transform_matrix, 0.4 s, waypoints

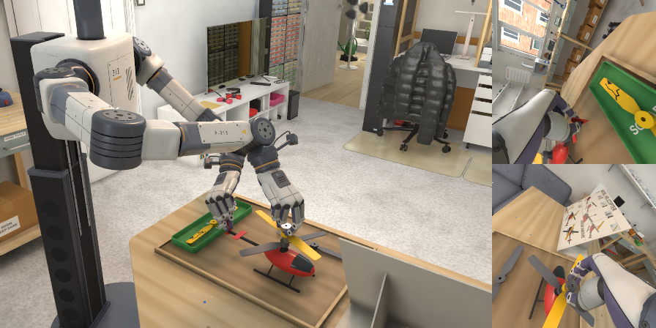R 636 -295 964, 1 0 -100, 73 -68 0, 17, tips 14 30 124, 23 63 125, 6 61 125, -10 43 56, -22 41 51. L 483 -216 894, 39 -31 -87, 48 87 -10, 0, tips 16 -40 124, 17 -52 126, 6 -45 62, -10 -44 56, -22 -42 51. Base. Camera 669 -1157 1521, -14 90 -42, 99 16 3
right matrix: 0.681 0.732 0.006 0.636 0.732 -0.681 0.001 -0.295 0.004 0.003 -1.000 0.964; gripper: 0.017; thumb: 0.014 0.030 0.124; index: 0.023 0.063 0.125; middle: 0.006 0.061 0.125; ring: -0.010 0.043 0.056; little: -0.022 0.041 0.051
left matrix: -0.790 0.478 0.385 0.483 0.375 0.872 -0.313 -0.216 -0.486 -0.103 -0.868 0.894; gripper: 0.000; thumb: 0.016 -0.040 0.124; index: 0.017 -0.052 0.126; middle: 0.006 -0.045 0.062; ring: -0.010 -0.044 0.056; little: -0.022 -0.042 0.051
base: 0.000 0.000 0.000

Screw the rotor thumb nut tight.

right matrix: 0.992 -0.125 -0.002 0.636 -0.125 -0.992 -0.006 -0.295 -0.001 0.006 -1.000 0.962; gripper: 0.003; thumb: 0.017 0.042 0.121; index: 0.023 0.059 0.124; middle: 0.006 0.057 0.123
left matrix: -0.790 0.478 0.384 0.483 0.375 0.872 -0.314 -0.215 -0.485 -0.104 -0.868 0.894; thumb: 0.017 -0.051 0.120; index: 0.018 -0.041 0.121; middle: 0.006 -0.045 0.063
